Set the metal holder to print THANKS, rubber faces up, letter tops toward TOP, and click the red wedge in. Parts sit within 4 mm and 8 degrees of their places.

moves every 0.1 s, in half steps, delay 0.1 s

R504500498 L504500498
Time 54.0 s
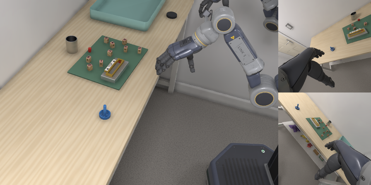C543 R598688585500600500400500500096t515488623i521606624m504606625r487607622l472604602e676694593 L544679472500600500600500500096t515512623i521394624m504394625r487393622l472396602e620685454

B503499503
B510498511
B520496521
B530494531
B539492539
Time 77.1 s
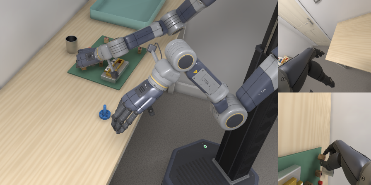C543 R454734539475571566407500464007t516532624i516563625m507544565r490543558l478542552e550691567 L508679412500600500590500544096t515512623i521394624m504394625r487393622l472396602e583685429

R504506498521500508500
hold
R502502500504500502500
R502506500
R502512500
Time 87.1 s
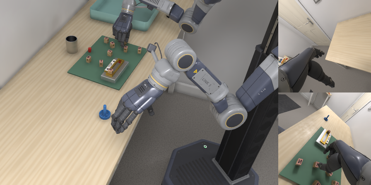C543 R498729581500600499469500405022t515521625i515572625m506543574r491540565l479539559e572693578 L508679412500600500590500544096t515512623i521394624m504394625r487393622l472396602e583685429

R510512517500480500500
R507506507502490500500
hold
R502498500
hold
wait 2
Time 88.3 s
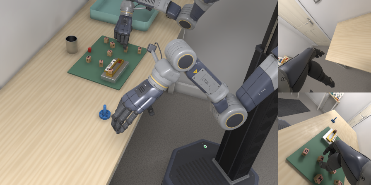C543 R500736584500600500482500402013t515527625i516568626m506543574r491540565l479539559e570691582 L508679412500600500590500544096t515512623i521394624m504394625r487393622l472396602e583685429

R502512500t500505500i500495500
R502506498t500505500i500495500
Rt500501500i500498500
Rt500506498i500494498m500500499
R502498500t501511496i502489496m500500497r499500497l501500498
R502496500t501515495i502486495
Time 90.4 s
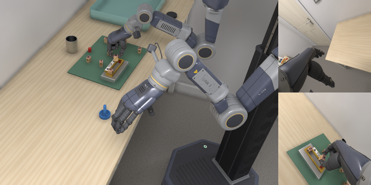C543 R489724545501600500400501508006t515532624i516562626m506544563r490542556l478541551e585704546 L508679412500600500590500544096t515512623i521394624m504394625r487393622l472396602e583685429

R491502469500538500500
R496502482500524500500
R499500492500512500500
R502500498t502514496r499501500l500501500
hold
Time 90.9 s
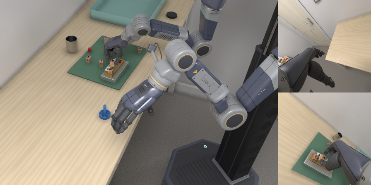C543 R486725537500600500408500539006t515532624i516562626m506545563r490542556l478541551e580704549 L508679412500600500590500544096t515512623i521394624m504394625r487393622l472396602e583685429

hold
hold
hold
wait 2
R502504500502504502500
R504510500504508504500
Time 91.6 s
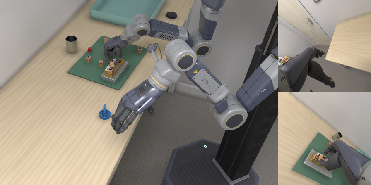C543 R486725537500600500408500539006t515532624i516562626m506545563r490543556l478542551e580704550 L508679412500600500590500544096t515512623i521394624m504394625r487393622l472396602e583685429

R504514498502506504500
R502518498
R502518498
R502516498
R502516498
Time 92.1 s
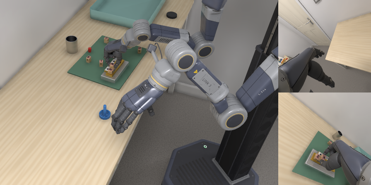C543 R486729536498600502409498542006t515532624i516562626m506545563r490543556l478542551e582704548 L508679412500600500590500544096t515512623i521394624m504394625r487393622l472396602e583685429

R502516500
R502512500
R502508500
hold
hold
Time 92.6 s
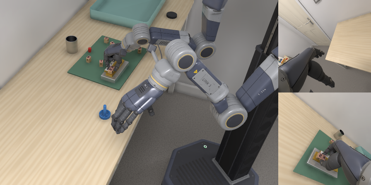C543 R486733536498600501409498542006t515532624i516562626m506545563r490543556l478542551e584704547 L508679412500600500590500544096t515512623i521394624m504394625r487393622l472396602e583685429

hold
R502500500t501507498i500493498
Rt501500500i500499500
Rt500498500i500501500
R502496500t500497500i500503500
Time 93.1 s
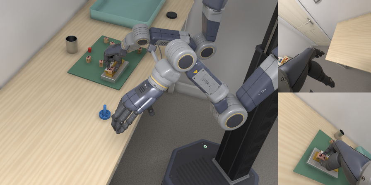C543 R486733536498600501409498542008t515531624i516563626m506545563r490543556l478542551e584704547 L508679412500600500590500544096t515512623i521394624m504394625r487393622l472396602e583685429

R502488500t500497500i500504500
R502478504500502500500t500493500i500508500m500500502r500499502l500499501
R509472513500510500500t500492500i500507500m500499506r501497504l501498504
R520474528500520500500t500494500m500500507r500499505l501499503
R539484555500542500500i499502500m500500506r500499503l501498505
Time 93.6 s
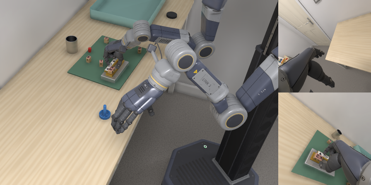C543 R487728538498600502412498547020t515523624i516571626m506544566r490541559l478540553e583704547 L508679412500600500590500544096t515512623i521394624m504394625r487393622l472396602e583685429

R553492582498562500500m500500506r500501504l500500503
R562496595498572498500l500500503
R567500599500576498500m500500502r500501503l500500502
R567500601500576498500m500500501r500500502
R565500599500574500500m500500501
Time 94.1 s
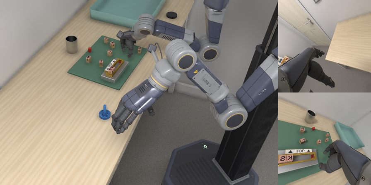C543 R501727558499600501449499586022t515521624i515572626m506544573r490542563l478540558e588705543 L508679412500600500590500544096t515512623i521394624m504394625r487393622l472396602e583685429

R558506587500568500500r500499501l501500501
R550512574500558500500r500499501
R539516559500544498500
R527516540500530498500r500499501l500499501
R516512523500516500500
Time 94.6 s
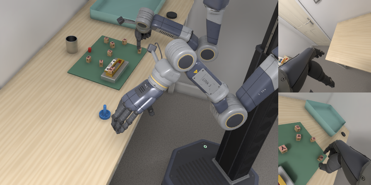C543 R516730581500600500507500600022t515521624i515572626m506543574r490541565l479540559e588705542 L508679412500600500590500544096t515512623i521394624m504394625r487393622l472396602e583685429

R507506509500508500500
R504502502
hold
R502498500
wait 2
R502510500t500505500i500493500
R502520500500500502500
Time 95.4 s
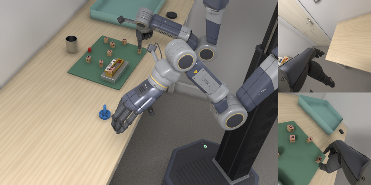C543 R517731583500600500513500599022t515521624i515572626m506543574r490540566l478539560e587705543 L508679412500600500590500544096t515512623i521394624m504394625r487393622l472396602e583685429

R502524500t500505500i500493500
R502524500t500505500i501493500
R504520500t500504500i501493500
R504514500t500504500i501493500
Rt500505500i500496499
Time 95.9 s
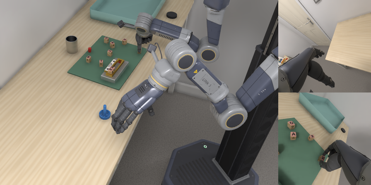C543 R517737583500600500512500599010t515528625i516562626m506544574r490540566l478539560e589705541 L508679412500600500590500544096t515512623i521394624m504394625r487393622l472396602e583685429

Rt500505499i500493498
Rt501510497i502489496m500500497r500500497l501501498
Rt502515495i503484494
R500496502t501515495m500500497r500500497l501501497
R500486502t501516495i502485495m500500497r500500497l501500497
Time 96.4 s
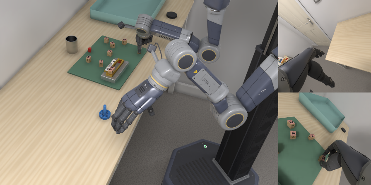C543 R517738583500600500513500599007t515529624i516559626m506544572r490540564l479539558e590704540 L508679412500600500590500544096t515512623i521394624m504394625r487393622l472396602e583685429

R500472498500498500500m500500497r500500497
R497452488500490500500t502515496m500500497r500500497l500500498
R488440477500480500500m500500497r500500497l500500498
R470448450500458500500
R452462426500438500500m500500497r500501497l500501498
